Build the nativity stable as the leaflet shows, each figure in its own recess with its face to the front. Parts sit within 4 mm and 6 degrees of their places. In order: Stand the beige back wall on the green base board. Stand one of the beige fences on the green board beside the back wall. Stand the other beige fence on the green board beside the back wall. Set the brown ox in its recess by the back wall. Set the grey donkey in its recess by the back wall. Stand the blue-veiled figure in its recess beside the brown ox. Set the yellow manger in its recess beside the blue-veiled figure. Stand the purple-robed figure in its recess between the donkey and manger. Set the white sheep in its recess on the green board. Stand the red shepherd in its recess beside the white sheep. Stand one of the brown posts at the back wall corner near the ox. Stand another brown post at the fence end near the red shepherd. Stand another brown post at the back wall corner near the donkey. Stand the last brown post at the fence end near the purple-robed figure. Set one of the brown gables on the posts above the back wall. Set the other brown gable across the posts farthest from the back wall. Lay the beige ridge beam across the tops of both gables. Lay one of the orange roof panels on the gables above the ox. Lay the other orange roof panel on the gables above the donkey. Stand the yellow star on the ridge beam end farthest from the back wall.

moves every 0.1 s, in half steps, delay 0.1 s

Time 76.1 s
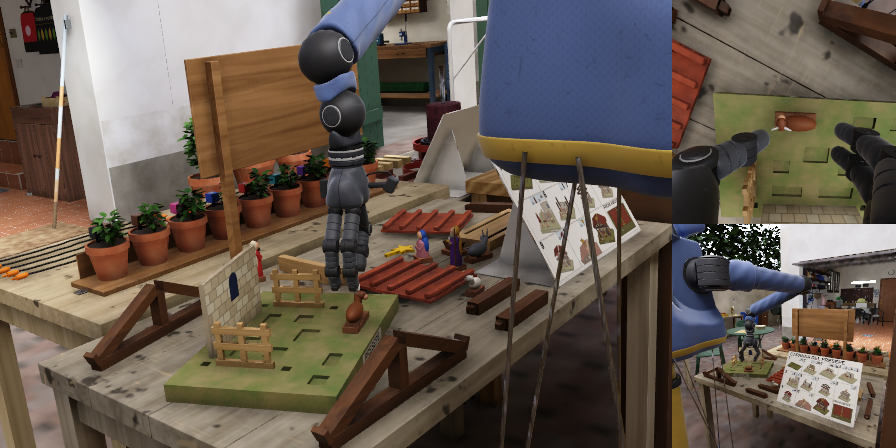C515 R497605561500600499470499405074t500472676i515568678m485568678e540472648

R500560496
R500560498e502542498
R502550498
R502538498
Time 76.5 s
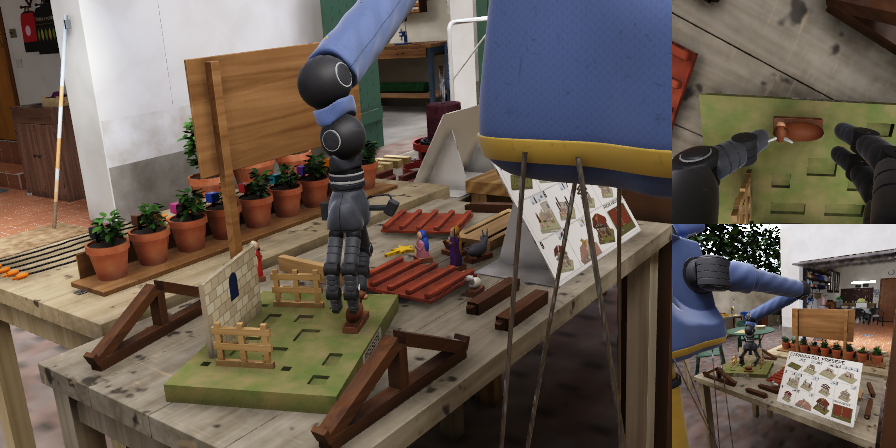C515 R497618561501600499470499405074t500472676i515568678m485568678e539482646

R500518498
hold
R500498498
hold
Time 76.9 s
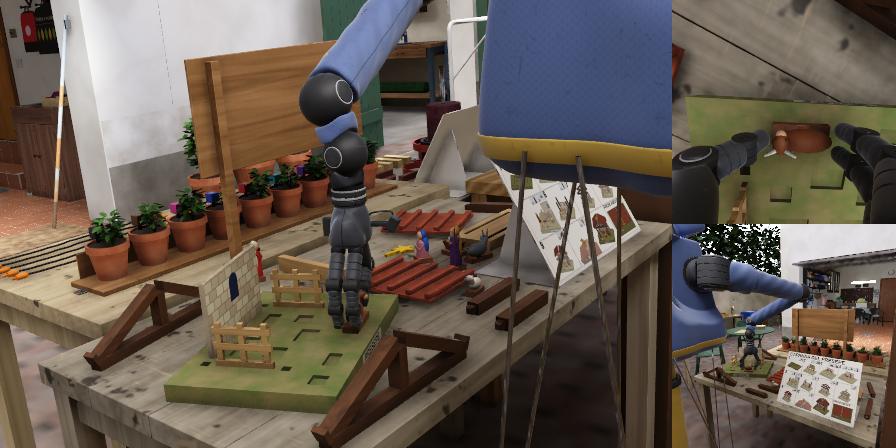C515 R497622561500600499470499405074t500472676i515568678m485568678e539484645

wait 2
Rt500508500i500489501m500489501
hold
Rt500508500i500489501m500489501
Rt500509499i500490500m500490500
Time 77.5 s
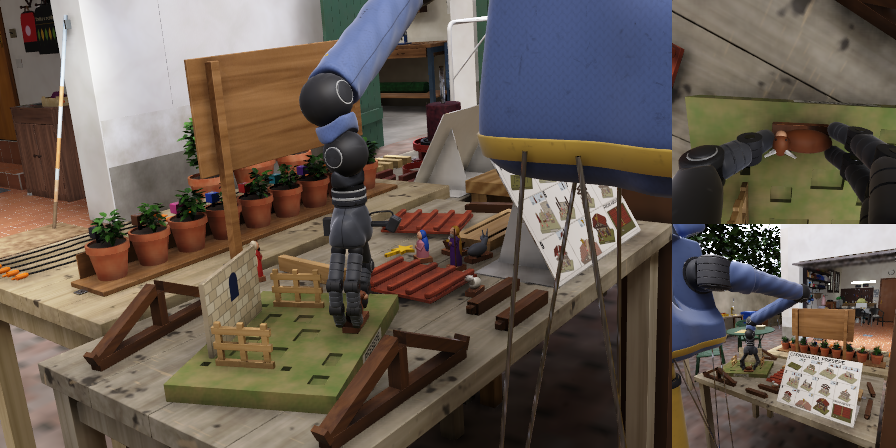C515 R497622561500600499470499405056t500480676i515558679m485558679e539484645

Rt500510499i500492500m500492500
Rt500510497i500492499m500493499
Rt500511497i500490500m500491500
Rt500512496m500489499
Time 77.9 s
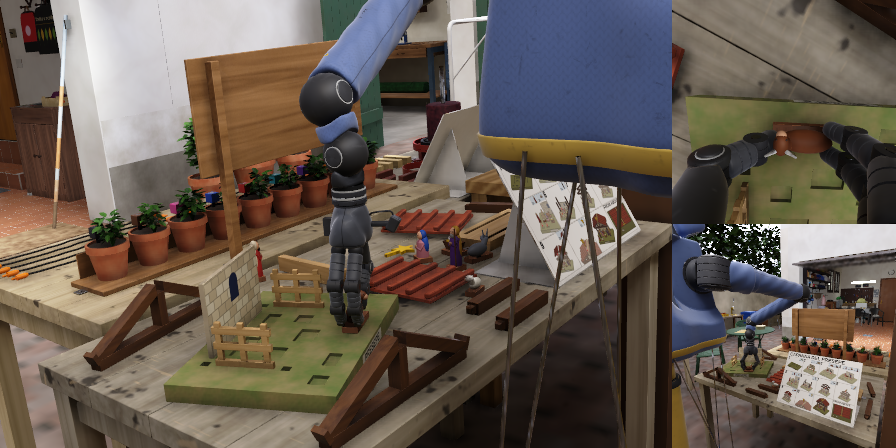C515 R497622561500600499470499405048t500484677i515555679m485554679e539484645

hold
hold
R500488498
R500476498
R500468498
